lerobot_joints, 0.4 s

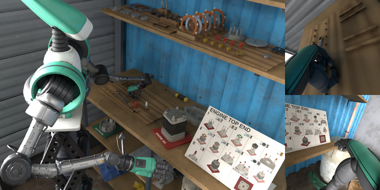R joints -42 36 9 129 -3 -25 67, 383 -293 166, 51 29 -81, 84 -38 39, 96, tips 15 -21 118, 21 115 119, 4 116 120, -12 116 116, -28 111 97. L joints 25 25 3 49 -10 -100 124, 372 531 6, -1 1 -100, 78 -62 -1, 2, tips 18 -34 106, 18 -58 108, 7 -44 67, -10 -41 59, -21 -40 54. Torso joints 445. Base. Camera 184 -1098 1038, 13 84 -52, 99 -12 5
{"right_j1.pos": -41.5, "right_j2.pos": 35.7, "right_j3.pos": 8.9, "right_j4.pos": 129.1, "right_j5.pos": -2.7, "right_j6.pos": -25.3, "right_j7.pos": 67.4, "right_grip.pos": 100, "right_thumb_x.pos": 15.5, "right_thumb_y.pos": -20.7, "right_thumb_z.pos": 118.1, "right_index_x.pos": 21.4, "right_index_y.pos": 115.3, "right_index_z.pos": 118.7, "right_middle_x.pos": 3.7, "right_middle_y.pos": 115.7, "right_middle_z.pos": 120.1, "right_ring_x.pos": -12.2, "right_ring_y.pos": 115.6, "right_ring_z.pos": 116.5, "right_little_x.pos": -27.7, "right_little_y.pos": 111.4, "right_little_z.pos": 97.2, "left_j1.pos": 25.1, "left_j2.pos": 24.6, "left_j3.pos": 2.8, "left_j4.pos": 49.2, "left_j5.pos": -9.9, "left_j6.pos": -99.6, "left_j7.pos": 123.9, "left_grip.pos": 2, "left_thumb_x.pos": 17.7, "left_thumb_y.pos": -33.6, "left_thumb_z.pos": 106.2, "left_index_x.pos": 18.4, "left_index_y.pos": -57.7, "left_index_z.pos": 107.7, "left_middle_x.pos": 6.6, "left_middle_y.pos": -43.7, "left_middle_z.pos": 67.2, "left_ring_x.pos": -9.8, "left_ring_y.pos": -40.5, "left_ring_z.pos": 59.2, "left_little_x.pos": -21.0, "left_little_y.pos": -40.0, "left_little_z.pos": 54.2, "t1.pos": 445.1, "forward.pos": 0.0, "left.pos": 0.0, "turn_left.pos": 0.0}

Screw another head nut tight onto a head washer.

{"right_j1.pos": -41.5, "right_j2.pos": 35.7, "right_j3.pos": 8.9, "right_j4.pos": 129.1, "right_j5.pos": -2.7, "right_j6.pos": -25.3, "right_j7.pos": 67.4, "right_grip.pos": 100, "right_thumb_x.pos": 15.5, "right_thumb_y.pos": -20.9, "right_thumb_z.pos": 118.0, "right_index_x.pos": 21.4, "right_index_y.pos": 115.4, "right_index_z.pos": 118.7, "right_middle_x.pos": 3.8, "right_middle_y.pos": 115.9, "right_middle_z.pos": 119.6, "right_ring_x.pos": -12.1, "right_ring_y.pos": 115.4, "right_ring_z.pos": 116.9, "right_little_x.pos": -27.9, "right_little_y.pos": 113.3, "right_little_z.pos": 96.4, "left_j1.pos": 23.7, "left_j2.pos": 25.0, "left_j3.pos": 3.1, "left_j4.pos": 53.4, "left_j5.pos": -9.6, "left_j6.pos": -102.1, "left_j7.pos": 122.7, "left_grip.pos": 0, "left_thumb_x.pos": 18.0, "left_thumb_y.pos": -36.2, "left_thumb_z.pos": 104.6, "left_index_x.pos": 19.4, "left_index_y.pos": -54.4, "left_index_z.pos": 106.4, "left_middle_x.pos": 6.6, "left_middle_y.pos": -44.7, "left_middle_z.pos": 64.2, "left_ring_x.pos": -9.8, "left_ring_y.pos": -41.4, "left_ring_z.pos": 57.9, "left_little_x.pos": -20.7, "left_little_y.pos": -40.5, "left_little_z.pos": 53.2, "t1.pos": 445.1, "forward.pos": 0.0, "left.pos": 0.0, "turn_left.pos": 0.0}
